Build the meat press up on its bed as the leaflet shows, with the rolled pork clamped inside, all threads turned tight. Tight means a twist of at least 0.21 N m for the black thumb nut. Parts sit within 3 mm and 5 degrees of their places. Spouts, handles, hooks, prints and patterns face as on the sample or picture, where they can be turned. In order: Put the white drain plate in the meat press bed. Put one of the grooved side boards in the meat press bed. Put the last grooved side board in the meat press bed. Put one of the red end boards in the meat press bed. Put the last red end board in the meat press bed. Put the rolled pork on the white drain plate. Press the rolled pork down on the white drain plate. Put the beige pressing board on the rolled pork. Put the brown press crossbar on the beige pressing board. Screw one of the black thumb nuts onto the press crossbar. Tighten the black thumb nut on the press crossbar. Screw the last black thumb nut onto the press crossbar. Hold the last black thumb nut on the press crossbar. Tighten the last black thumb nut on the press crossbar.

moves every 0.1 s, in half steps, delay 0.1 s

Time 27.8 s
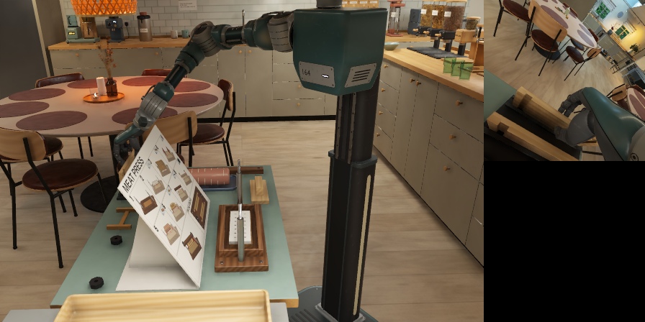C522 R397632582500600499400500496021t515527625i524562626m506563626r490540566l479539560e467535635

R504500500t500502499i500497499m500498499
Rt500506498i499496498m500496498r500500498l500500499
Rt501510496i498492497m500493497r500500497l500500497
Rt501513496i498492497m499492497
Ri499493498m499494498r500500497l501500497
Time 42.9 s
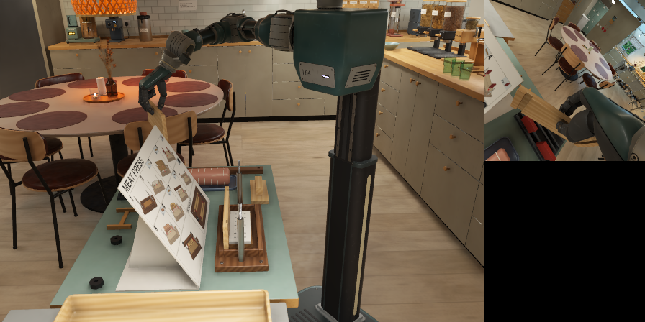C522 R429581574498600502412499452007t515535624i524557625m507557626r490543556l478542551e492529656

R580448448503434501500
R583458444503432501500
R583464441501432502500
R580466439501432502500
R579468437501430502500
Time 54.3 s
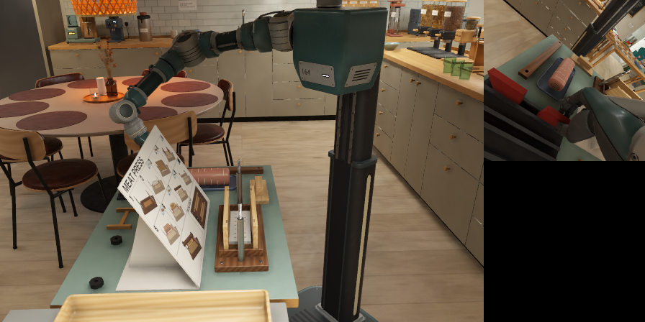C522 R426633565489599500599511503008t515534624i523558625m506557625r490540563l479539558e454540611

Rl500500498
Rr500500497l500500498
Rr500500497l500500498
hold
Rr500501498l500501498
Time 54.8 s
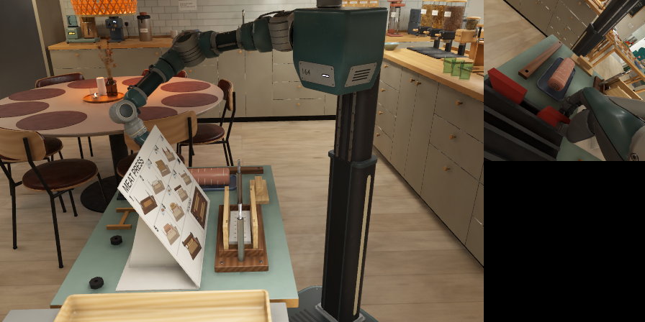C522 R426633565489599500599511503008t515535624i524557625m507557625r491540560l479540554e454540611

hold
hold
R503494498r499501498l500501498
R503492498
R503480501
R503464501r500502499
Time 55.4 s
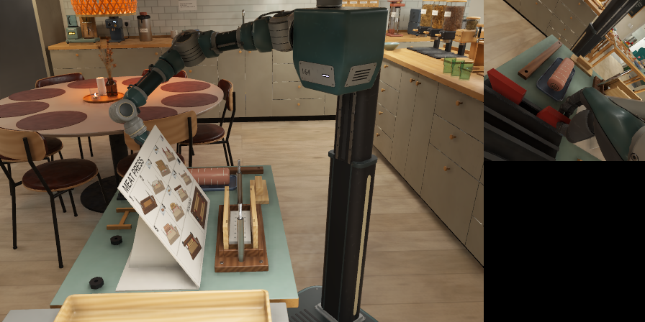C522 R426632565489599500599511503008t515535624i524557625m507557625r490541556l478542551e454540611

R506438499
R510414496
R512392493e509458530
R515380490e506456525
R520374487499502498500e508456524
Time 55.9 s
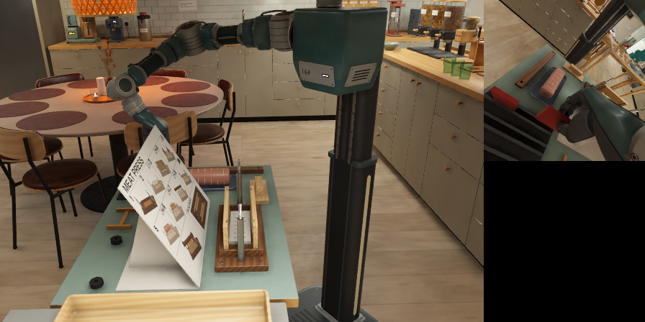C522 R427610564489599499599511503008t515535624i524557625m507557625r490543556l478542551e456532617

R524374482
R533378477500504500500
R543386471502506499500
R556402461502510499500
R566426452499516498500
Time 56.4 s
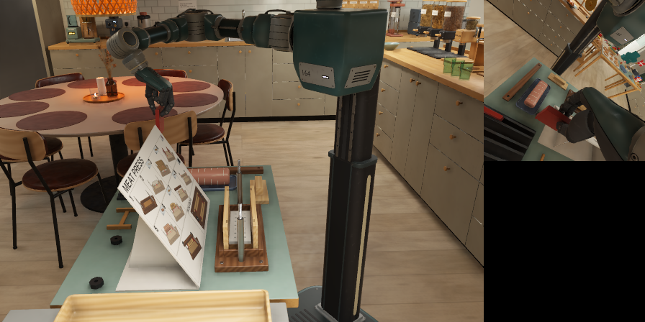C522 R435578559489599500599511499008t515535624i524557625m507557625r490543556l478542551e459523623

R581462440497528499500e504490507
R593496433497538499500e504494507
R599518429497548499500e503502505
R601530428497556499500e503506505
R596534431496564500500
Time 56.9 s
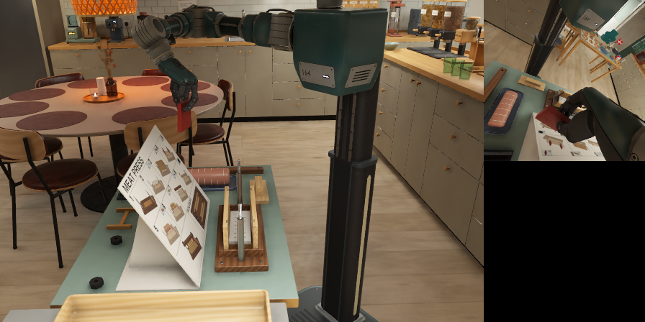C522 R458573542489599502594511467008t515535624i524557625m507557625r490543556l478542551e459520624

R591532434495568503500
R585530440495570503500
R577528442497570502500
R567524449497566502500
R561524455495562503500i498493497e484494467
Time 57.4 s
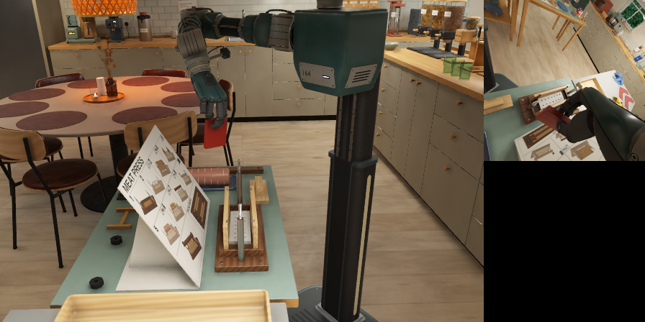C522 R479581528489599507561512422008t515535624i524558625m507557625r490543556l478542551e459521622

R556536461495560503500e480500456
R551552464497556502500t500511496
R542568469498546501500
R530578477498534501500
R519572488498522501500
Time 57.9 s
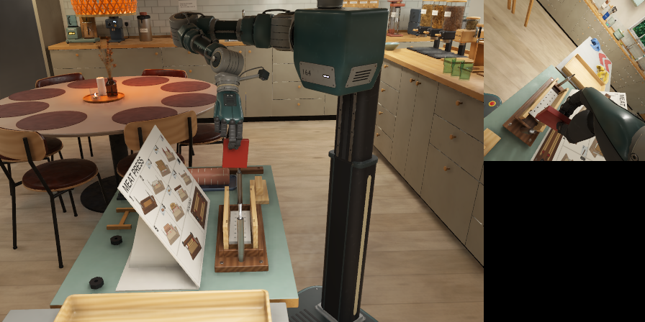C522 R493595518492599510512511401008t515535623i523557625m507557625r490543556l478542551e452524608

R511556495498512501500
R506534499
R504516500
R503504498
hold
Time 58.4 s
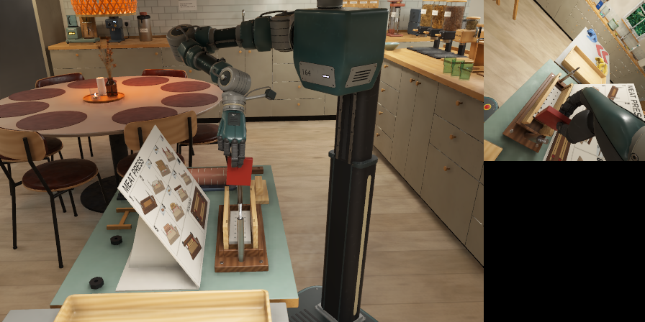C522 R495605517493599510504510401008t515535623i523557625m507557625r490543556l478542551e451535603

hold
hold
R503502501497502499500
R503506501496502498500
R504510502495500496500
R503512501496500498500
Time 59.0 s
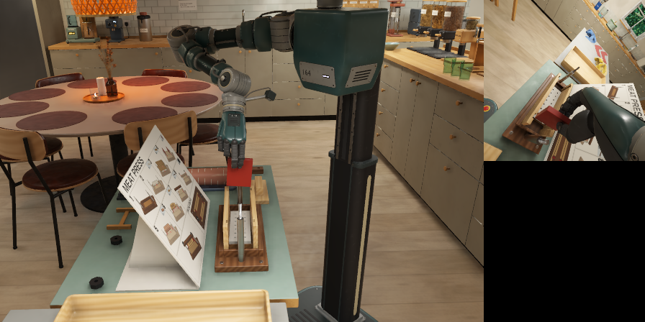C522 R495606516494599508503509400008t515535623i523557625m507557625r490543556l478542551e452536604

R503514501497500499500
R502512499498500497500
R497510499499500494500
R496510500501500490500
R497508499
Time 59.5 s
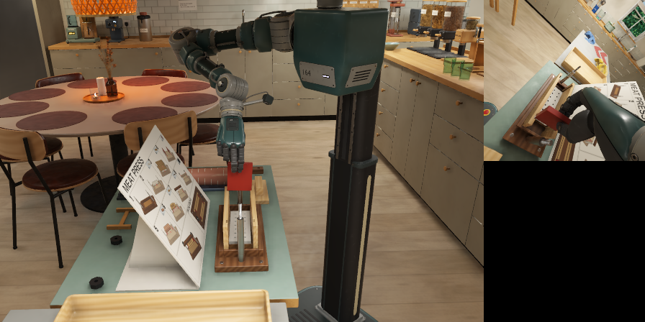C522 R494609517497600506503506400008t515535623i523557625m507557625r490543556l478542551e453537606

R499504498500500496500
hold
hold
R503502501
R503508501
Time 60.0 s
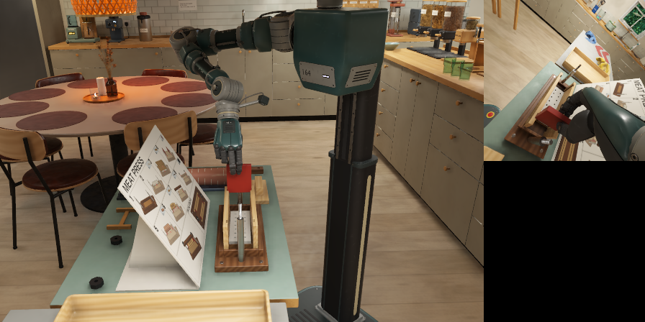C522 R494611517502600506504506400008t515535623i523557625m507557625r490543556l478542551e453537607

R502522499502500499500e500506493
R503534498504500500500e496508486
R503542498507500500500
R503546498508500502500
R504550500507500500500
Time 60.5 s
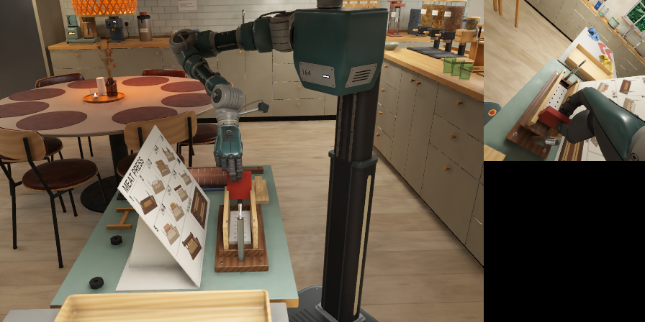C522 R494617516502600509504509400008t515534623i523557625m507557625r490543556l478542551e452540604

R503550501
R503540501t500511497i500494498
R503530501
R502518499
R502508499
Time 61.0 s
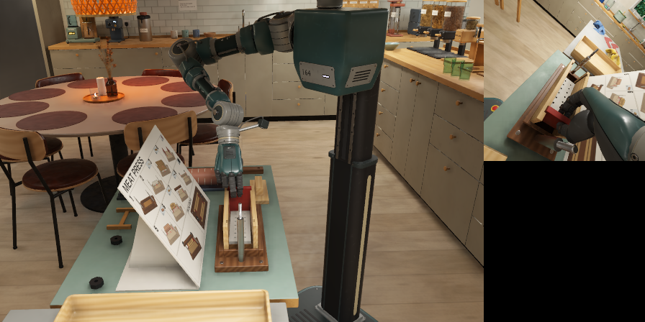C522 R494629517502599512504512401008t515534624i524557625m507557625r490543556l478542551e453546601

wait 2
Rt500506499i499498500m499497499
R502498499t499500500i499500500m500499500
Rt500499500i500501500m500501500
R502498499t500499500i501502500m500502500
R503494501t500498500i501503500m500503500
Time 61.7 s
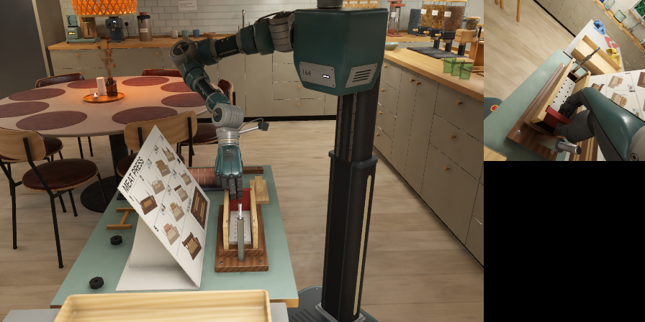C522 R494630516502599512504512401010t514532624i523557625m506557625r490543556l478542551e453547601

R504486500t500498500i500503500m500503500
R504470500t500496500i500504500m500504500
R503454498t500498500i500504500m500505500r500499502l500499501e494470506
R504442500i500504500r500498506l501498505e494462506
R503438501r500498505l500498504e495458508
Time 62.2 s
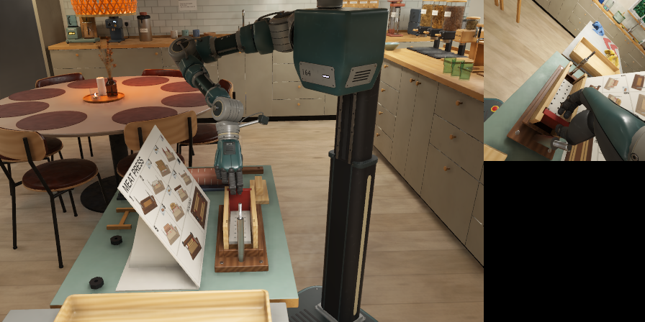C522 R494624516502599512504512401019t514529624i524562625m506563625r490543556l478541551e452543602

R503440501m500501500r500498504l501498504
R503448498r500499505l500499505
R503464498
R502480499r500501503
Rr500500502
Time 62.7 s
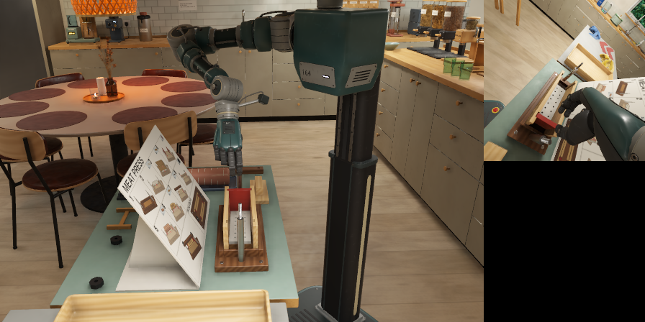C522 R494610517502599512504512401021t514529624i524565625m506565625r490540564l478539558e451535603

hold
hold
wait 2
R504502500
hold
hold
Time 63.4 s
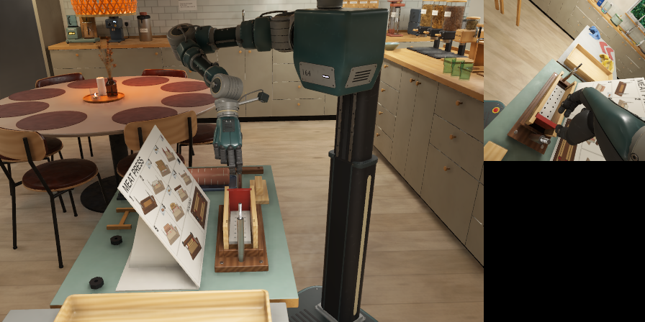C522 R494609517502599512504512401021t514529624i524565625m506565625r490540566l478539559e451534604

hold
R502496499t501494500i500506500m500506500
R502488499t501488500i500512500m500512500
R503472501t500484500i500516500m500516500
R500458504500498500500m500512500
R489454516500492500500t500493500
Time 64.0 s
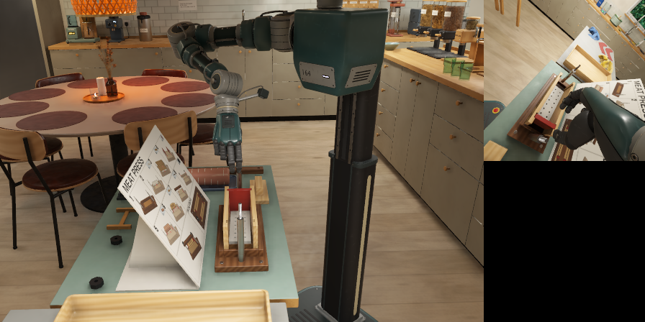C522 R493605517502599512504512401047t515516624i524578625m506578625r490540566l478539559e451533604

R475460532500482500500
R457482555501470502500
R443504571500460500500
R439516576498456501500
R439522576498456501500
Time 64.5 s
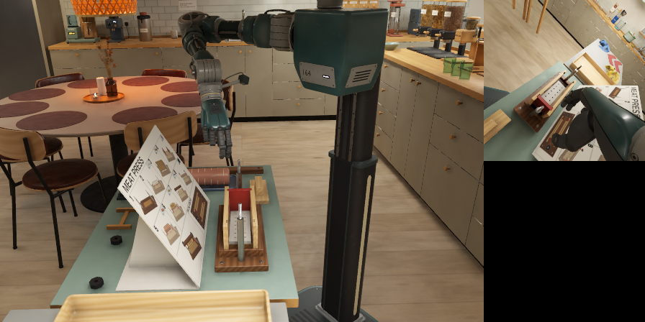C522 R482600530499599512528512405055t515512624i524582625m506582625r490540566l478539559e458525621

R435526578500452500500
R429528587500448500500e532504544
R424528594498446501500e524500535
R424530597498444501500
R422530598501442502500
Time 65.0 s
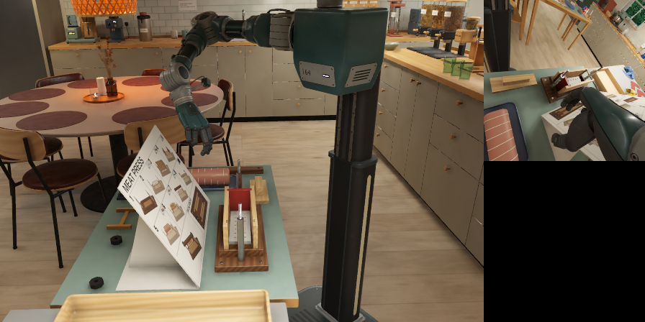C522 R464607550494599509563511423055t515512624i524582625m506582625r490540566l478539559e468526636

R421530596501442502500
R421530596500444500500
R421530596501444502500
R422530594501444502500e481504477
R425530591501446502500e477506470
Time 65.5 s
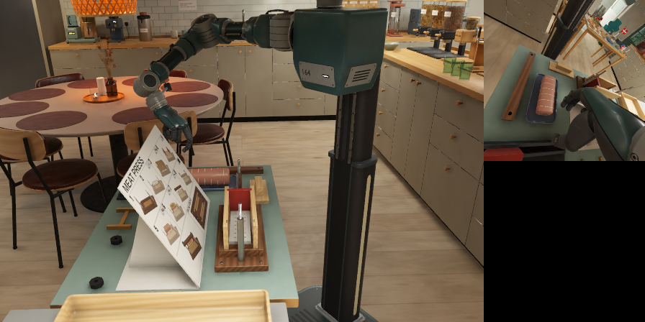C522 R439616579490600502594510469055t515512624i524582625m506582625r490540566l478539559e468528636

R434528579501452502500e475506468
R453526560503464501500
R469520538504476502500
R486512518504486502500
R496504505501494502500
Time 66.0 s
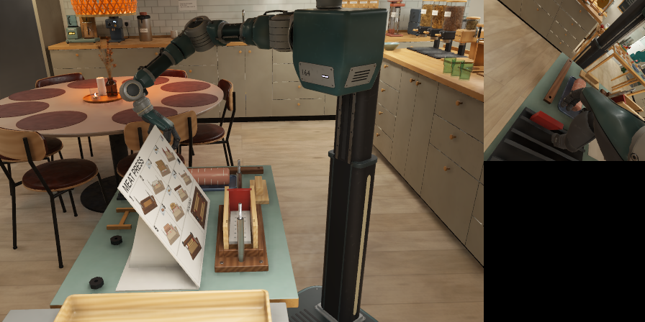C522 R425623595490600499600510501055t515512624i524582625m506582625r490540566l478539559e463530630

hold
hold
hold
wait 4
R502508499t500507500i500495500m500496500
R502522499t500512500i500490500m500490500
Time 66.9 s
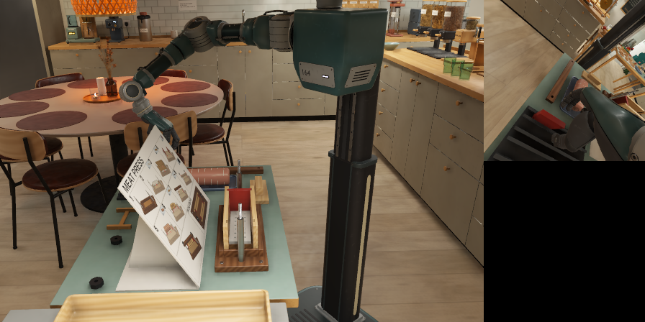C522 R425623595490599499599510502055t515512624i524582625m506582625r490540566l478539559e463530629

R502532499t500513500i500488500m500488500
R502536499t500511500i499489500m500488500
R504530500t500510500i499489500m500488500
R504518500t500510500i500489500m500488500
R503506501t500501499i500499500m500499499
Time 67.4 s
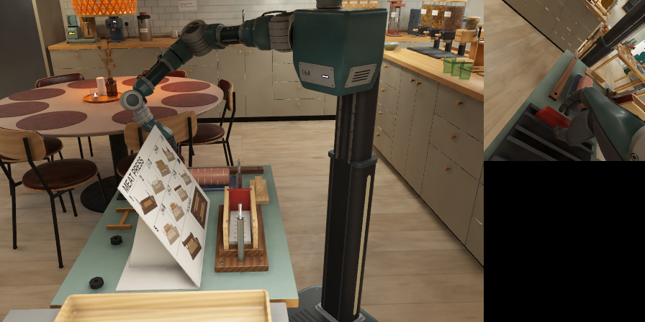C522 R425632595490599499599510502025t515527625i524567625m506567625r490540566l478539559e461534626

Rt500506498i500498499m500497499r500500499l501501499
Rt500503500i500497500m500496500r499500500l501500500
Rt500502501i500497501m500496501
Rt500501501i500497501m500497501l500500501
Rt500502499i500500499m500499499
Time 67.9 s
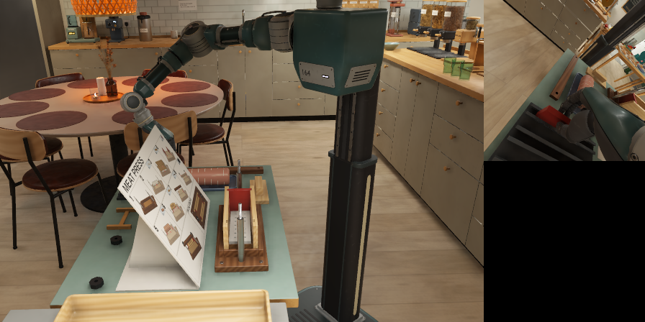C522 R424633595490599499599510502011t515534624i524560625m507559625r490540566l479539559e461534625

Rt501508497i499498498m500497498r500501498l500500499
Rt501513496i499496498m499495497r501500497l501500497
Rt501513496i499495499m499494498
Rt501511496m499494497r500500497l501501497
Rt501511496i499494498m500493497r500500497l501500497
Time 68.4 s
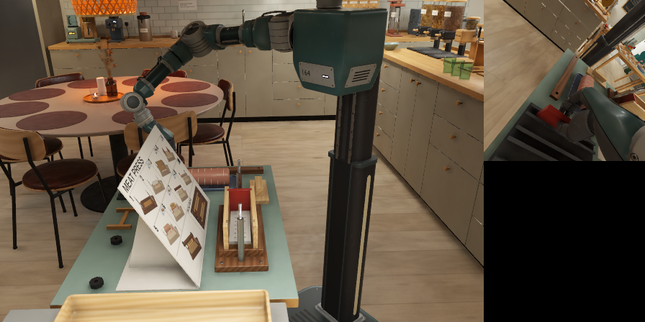C522 R424633595490599499599510502008t515536624i523559625m506559625r490540564l479539557e461534625

Rr500500497
Rr500500497l500500498
hold
Rr500501497l500500498
hold
Rl500501498
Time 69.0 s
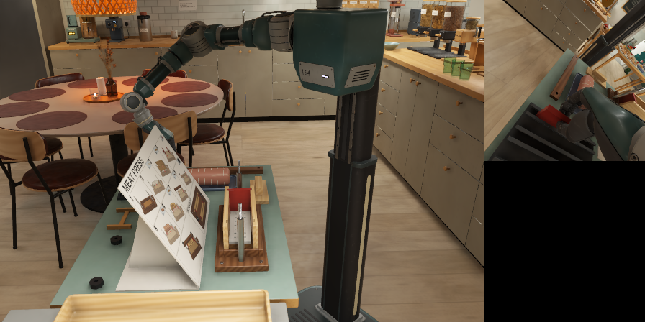C522 R425633595490599499599510502008t515536624i523559625m507558625r490540559l479540553e460534625

R503494498
R503482498r499501499
R503468501
R504450500
R507434496500498500500r500501499l500501499e509474518
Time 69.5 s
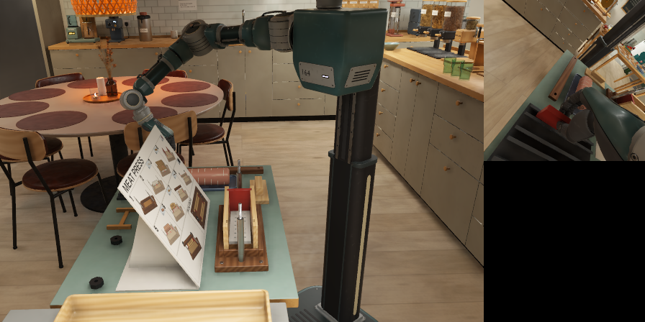C522 R425629595490599499599510502008t515536624i523559625m507558625r490541557l478541552e461533627

R518430484500494500500
R532434468500488500500
R551448449500478500500
R568462432500470500500
R580474417499464498500
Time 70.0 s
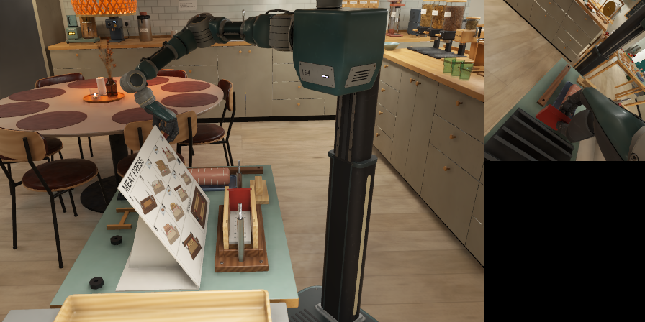C522 R431613589490599498599511512008t515536623i523559625m507558625r490542556l478542551e465527633

R584478408499462498500e479492473
R582480404499462498500e472490459
R579480404497462499500e468490445
R578480402497460499500e462490432
R577478400499460498500e459490415
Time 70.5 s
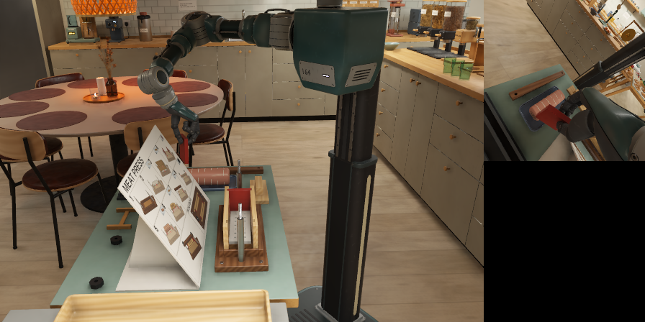C522 R452607565491599494589511545008t515536623i523559625m507558625r490542556l478542551e459525624

R573480398498460497500e460492402
R569482396498460497500e465496390
R565486393497460499500e472498379
R564488392499460498500e480498373
R561490389499460498500e491498364
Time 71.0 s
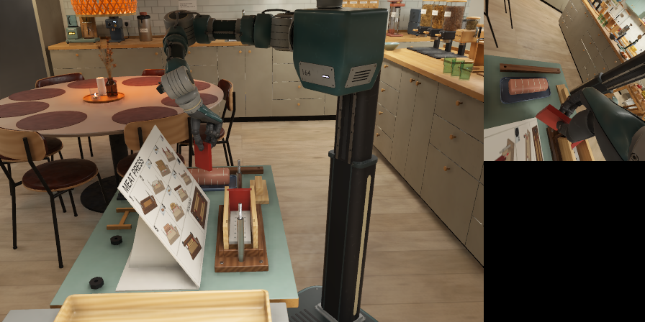C522 R471602537496599490566510575008t515536623i523559625m507558625r490542556l478542551e449523595

R558490389499460498500e504502366
R556492385496460498500e515504368
R554494386499462498500e528508367
R548492385499462498500e539502370
R546494384499460498500
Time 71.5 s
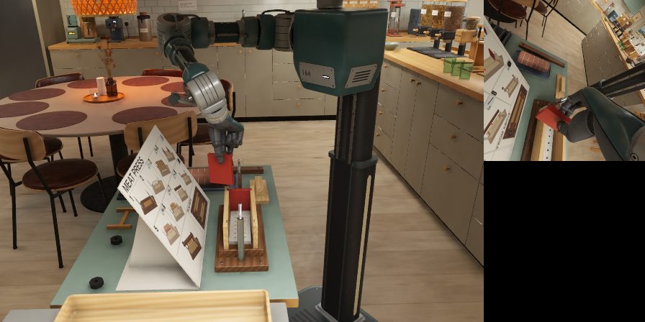C522 R487600507502599489534510593008t515536623i523559625m507558625r490542556l478542551e452523558

R541494385497462499500t500512496i500495499r500501500
R538500394497464499500
R528510417499472498500e554510420
R520520441500480500500
R510524468498488501500e524532474
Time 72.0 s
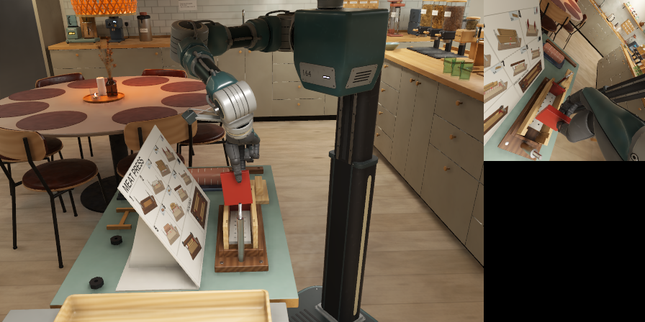C522 R498600479508599490502510599008t515536623i524559625m507558625r490543556l478542551e466526529

R504524488e507542496
R500518500e501534502
R501508502e499522503
Re499518503
R503500501
